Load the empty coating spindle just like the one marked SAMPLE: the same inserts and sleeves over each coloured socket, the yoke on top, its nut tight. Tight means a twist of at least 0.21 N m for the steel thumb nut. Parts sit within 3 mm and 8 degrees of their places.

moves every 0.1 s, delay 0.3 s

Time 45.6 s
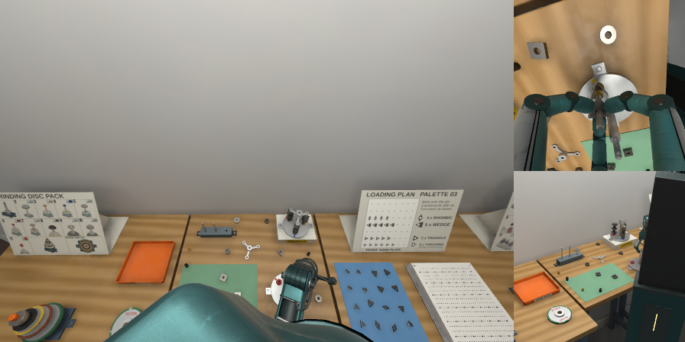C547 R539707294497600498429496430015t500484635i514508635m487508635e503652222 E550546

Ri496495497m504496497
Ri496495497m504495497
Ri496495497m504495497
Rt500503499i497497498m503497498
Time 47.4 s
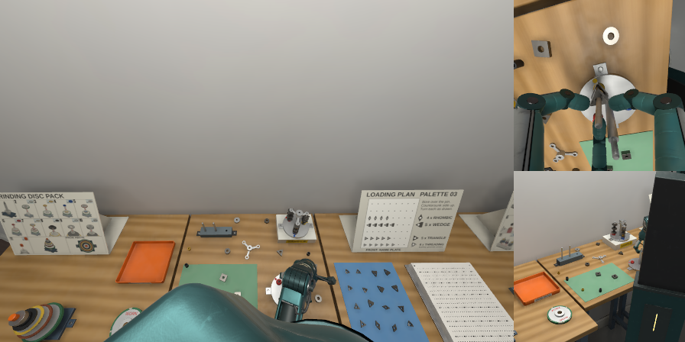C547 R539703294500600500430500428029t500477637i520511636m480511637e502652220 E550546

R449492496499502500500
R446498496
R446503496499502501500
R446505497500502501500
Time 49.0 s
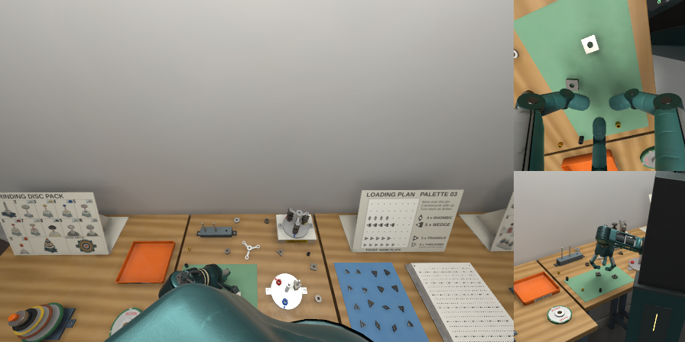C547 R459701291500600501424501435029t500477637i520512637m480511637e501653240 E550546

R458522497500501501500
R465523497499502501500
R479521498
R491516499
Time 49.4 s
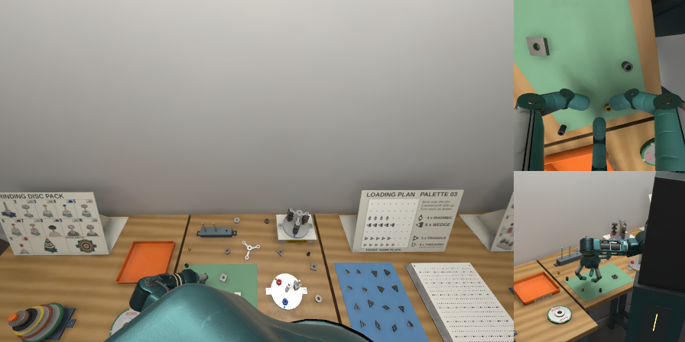C547 R438710290501600501422501438030t500477637i520512637m480511637e484649248 E550546

R499509500
hold
hold
hold
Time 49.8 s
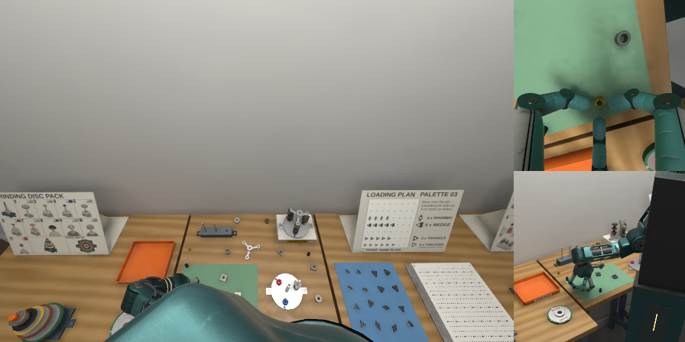C547 R430718289500600500421500439030t500477637i520512637m480511637e474645251 E550546

R500507500t500503500i497498500m503498500
R500513500t500506500i495497500m505497500
R500510500
R500504500t500504500i495497500m505497500
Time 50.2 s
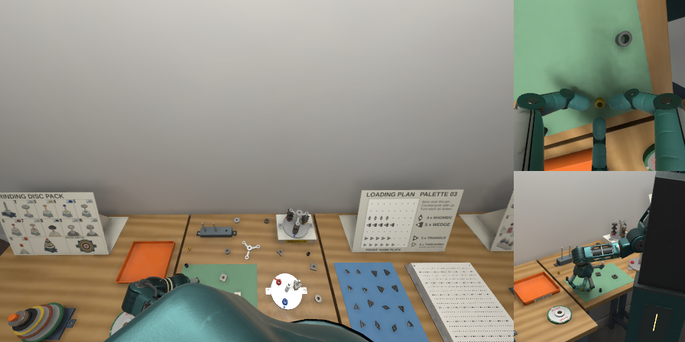C547 R430718290500600500421500439029t500477637i520512637m480511637e474645251 E550546

Rt500504500i495497500m505497500
Ri495497500m505497500
Rt500504500i495497500m505497500
Rt500500499i499499499m501499499
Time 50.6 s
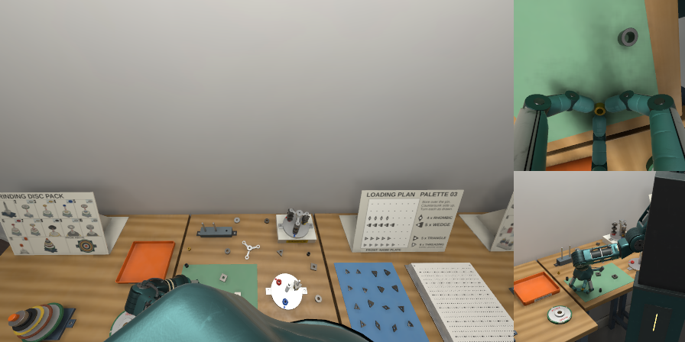C547 R430722289500600500421500439016t500483637i514508637m486508637e473644252 E550546

Rt500501498i497498497m503498497
Rt500503497i494497495m506497495
Rt500505497i493496495m507496495
hold
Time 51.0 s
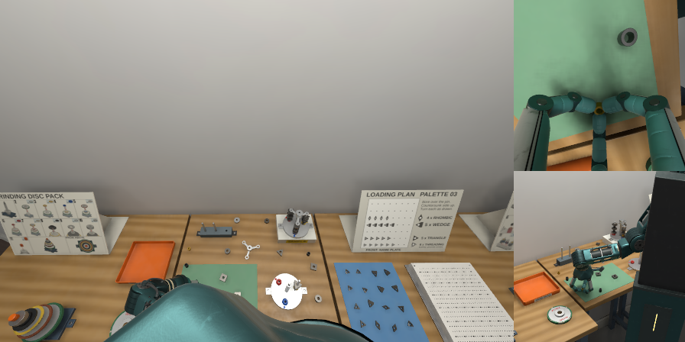C547 R430722290500600500421500439011t500485637i512507637m489507637e473644252 E550546

hold
R500496500
R501491500
R506486500
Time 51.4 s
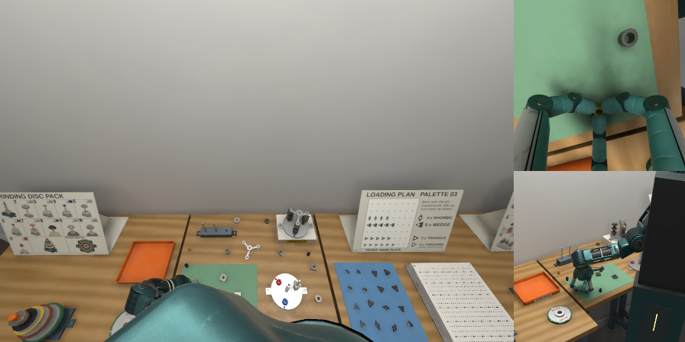C547 R430722289500600500421500439009t500486636i511506636m490506636e473644252 E550546

R514481501500501500500
R527478502500502500500
R538477502500502500500
R546479503500502500500
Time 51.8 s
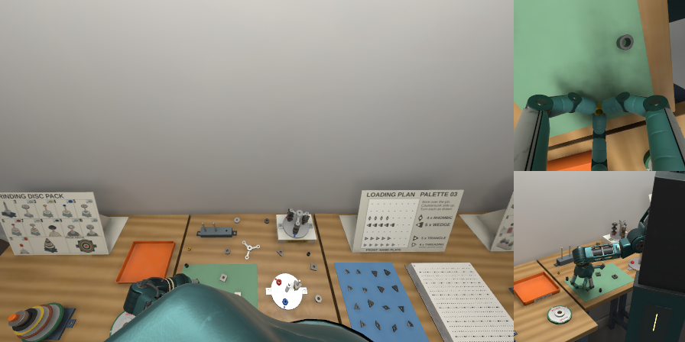C547 R432717289500600500421500439009t500486636i511506636m490506636e475645251 E550546

R549481503
R550483503500502499500
R550485504500502499500
R550486504500502499500
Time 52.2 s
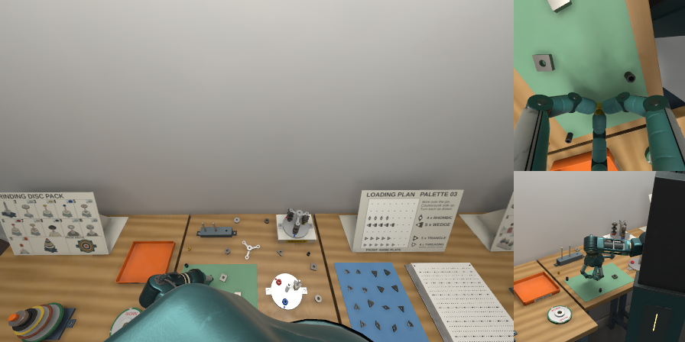C547 R448708290499600500419499441009t500486636i511506636m490506636e489650246 E550546

R550487504500502499500
R550488503500502499500
R550489503501502499500
R550489503501502500500
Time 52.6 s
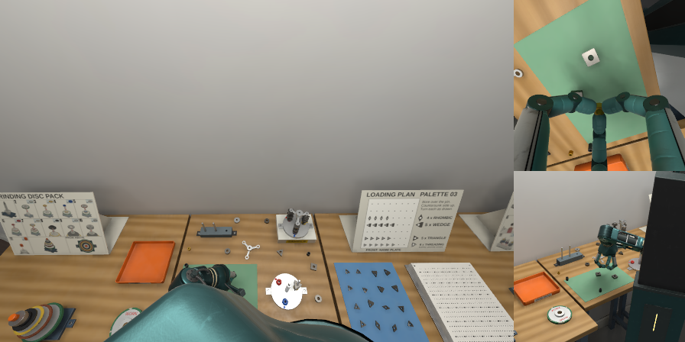C547 R470701291499600500417499444009t500486636i511506636m490506636e503653239 E550546

R550489504500502499500
R551490504500502499500
R551491504500502499500
R551492504501502499500
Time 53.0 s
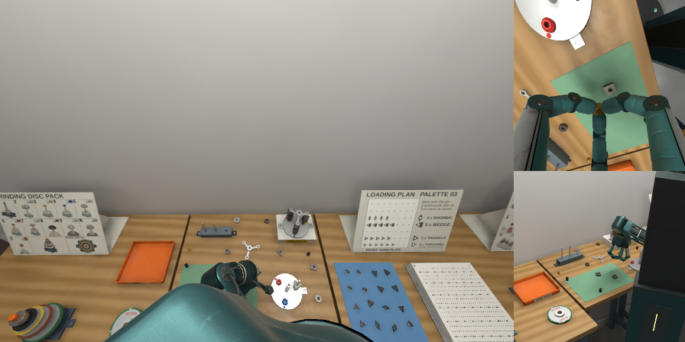C547 R491696292499600500416499446009t500486636i511506636m490506636e512653230 E550546

R551492504501502499500
R551493504500502499500
R550494504500502499500t500503498i493495495
R545496504501502499500
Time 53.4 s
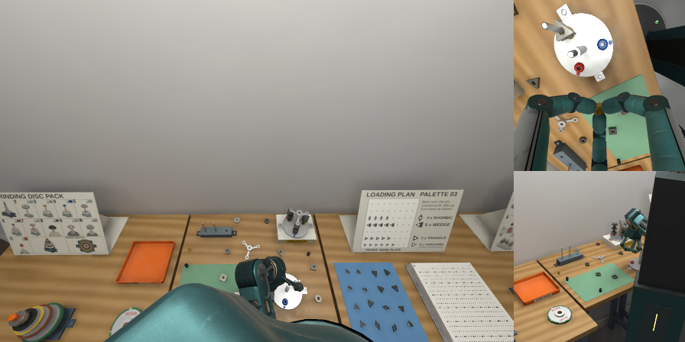C547 R514692293499600500414499449009t500486636i511506636m490506636e511652222 E550546

R537499504
R524503503500501499500
R513506502
hold
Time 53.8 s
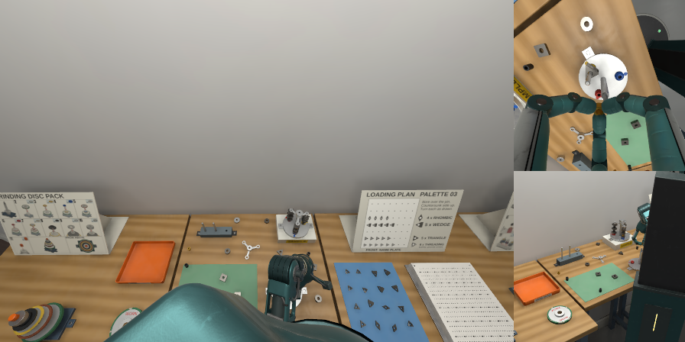C547 R534690294499600500413499451009t500486636i511506636m490506636e506653223 E550546

hold
R500500500
hold
R500502500
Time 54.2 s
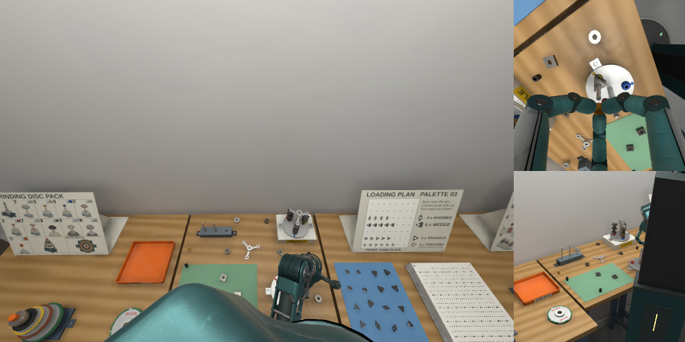C547 R539691294500600500412500452009t500486636i511506636m490506636e505653225 E550546

R500508500
R500514500
R500515501
R500514500
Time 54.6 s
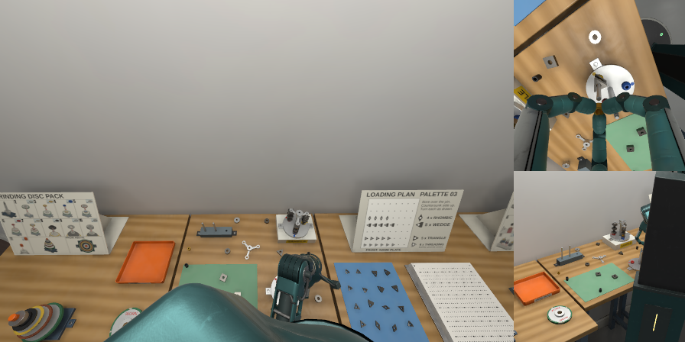C547 R539692294500600500412500452009t500486636i511506636m490506636e505653225 E550546

R500515500
R500518500
R500521500i494495495
R500521499
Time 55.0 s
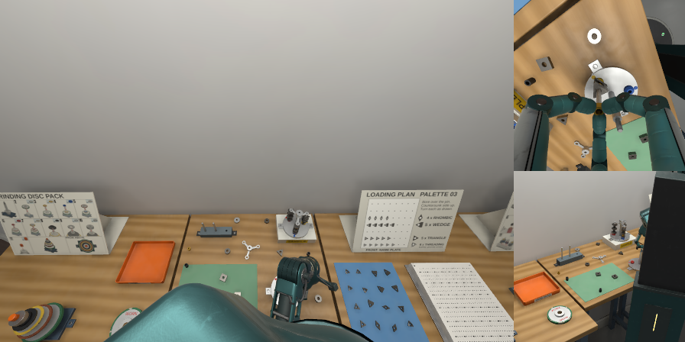C547 R539699294500600500412500452009t500486636i511506636m490506636e505653224 E550546

R500516499i494495495
R500510500i494495495
R500505500i494495495
R500501500i494495495
